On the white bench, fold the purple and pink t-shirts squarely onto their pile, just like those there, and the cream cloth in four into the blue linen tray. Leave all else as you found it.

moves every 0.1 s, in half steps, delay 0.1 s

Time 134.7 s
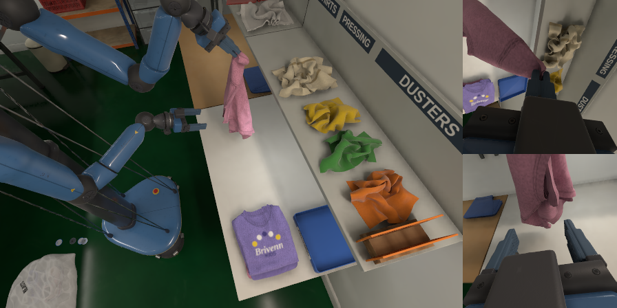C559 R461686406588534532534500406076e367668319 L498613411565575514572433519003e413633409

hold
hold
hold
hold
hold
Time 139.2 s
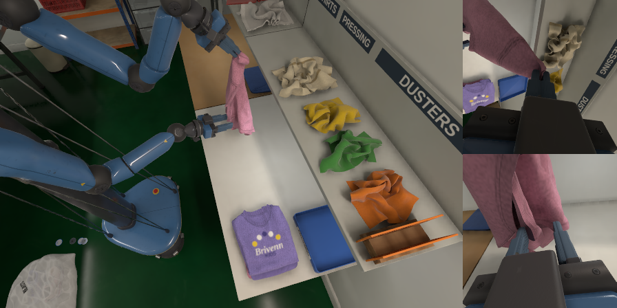C559 R489690405587524542544500410043e379666327 L498613411565575514572433519003e413633409

hold
hold
hold
hold
hold
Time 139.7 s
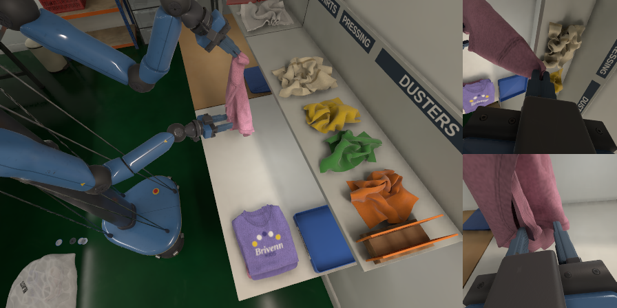C559 R489690405587524542544500410043e379666327 L498613411565575514572433519003e413633409

hold
hold
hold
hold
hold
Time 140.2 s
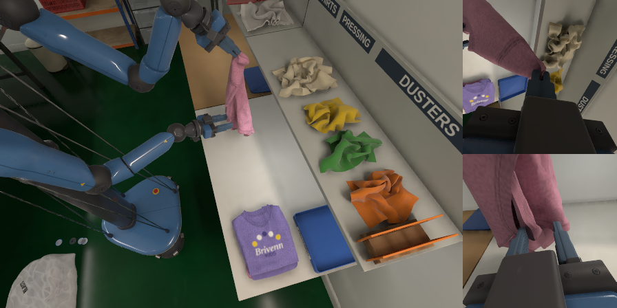C559 R489690405587524542544500410043e379666327 L498613411565575514572433519003e413633409

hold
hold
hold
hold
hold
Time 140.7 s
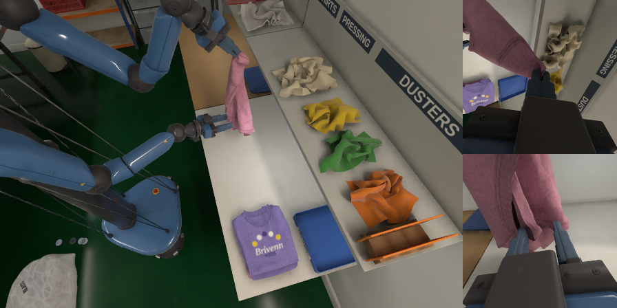C559 R489690405587524542544500410043e379666327 L498613411565575514572433519003e413633409

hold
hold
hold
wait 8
R499500498500496500500
R496500493500494498500
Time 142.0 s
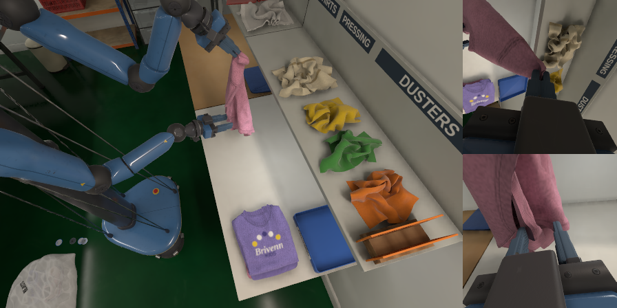C559 R489690405587524542544500410043e379666327 L498613411565575514572433519003e413633409

R492502490503490497500
R492502490503488497500
R494502492503486497500
R495502495503486497500
R497502497501486496500
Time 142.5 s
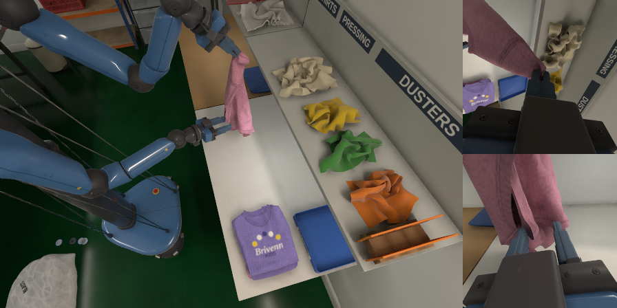C559 R487690403583521551552500415043e376667323 L498613411565575514572433519003e413633409

R499500498501488496500
R500498498503492497500
R500498500503494497500
R500500502500494498500
R501500504500492498500
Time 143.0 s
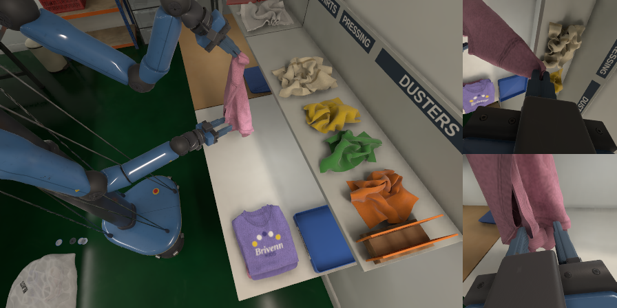C559 R487691402579518559560500420043e376667322 L498613411565575514572433519003e413633409

R503498505503492497500
R505498503503492497500
R503500503503492497500
R503498505503490497500
R506498508503490497500
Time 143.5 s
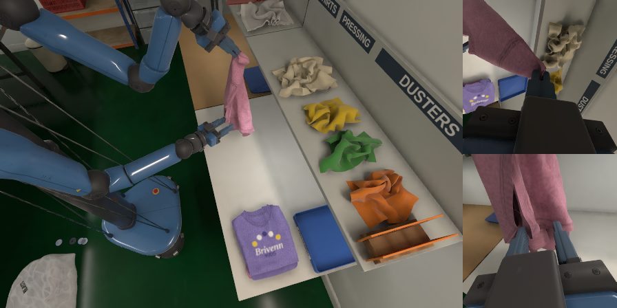C559 R488691403574514565566500425043e378667323 L498613411565575514572433519003e413633409

R510496511503490497500
R508496510503492497500
R505496505
R501500502500498500500
hold
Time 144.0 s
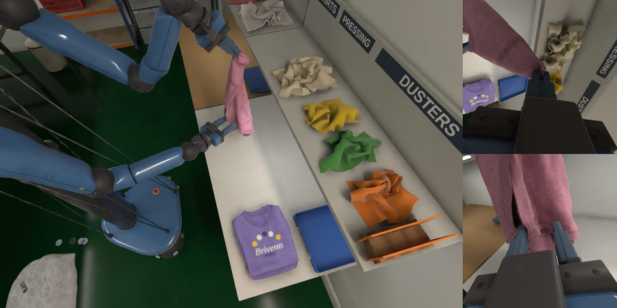C559 R490690405570511571571500430043e382666324 L498613411565575514572434519003e413633409

R498498500
hold
hold
hold
hold
